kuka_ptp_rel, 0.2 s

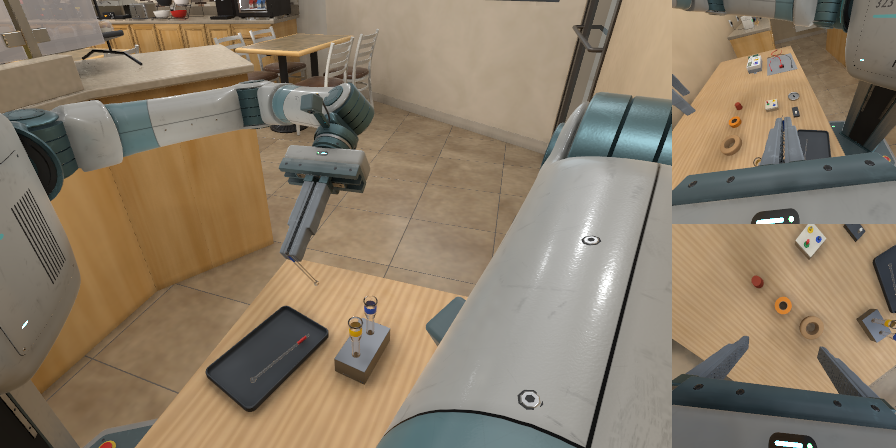R joints 111 51 -99 93 -77 97 -139, 623 -358 206, 0 0 -100, 0 100 0, 128. L joints 86 33 -79 103 -41 66 -65, 477 -36 222, -48 -72 -51, -81 58 -5, 4. Torso joints 583. Camera 461 -487 549, 14 83 -54, 98 -20 -4

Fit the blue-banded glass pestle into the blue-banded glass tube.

R: PTP_REL {A1 0.07, A2 -0.02, A3 0.02, A4 -0.05, A5 0.05, A6 0.09, A7 0.00}
L: PTP_REL {A1 -4.70, A2 -1.55, A3 3.37, A4 -8.17, A5 7.55, A6 2.41, A7 -5.83}
L: GRIP(0.4)
SET_torso({t1 -0.9})
